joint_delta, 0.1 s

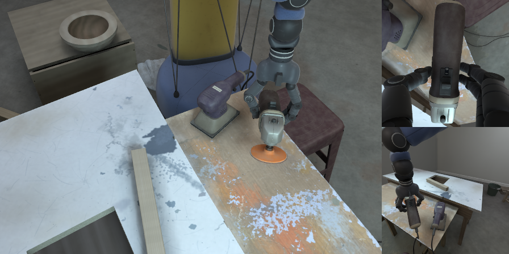R joints 99 18 -121 101 -64 -9 101, 781 -41 141, 20 -7 -98, 34 94 0, 57, tips 0 -40 176, 15 39 179, -15 40 178. Torso joints 625. Camera 1474 -424 997, -62 14 -77, 22 98 0

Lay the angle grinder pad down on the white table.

R503501501503498501501485t500531490i500473493m500473493
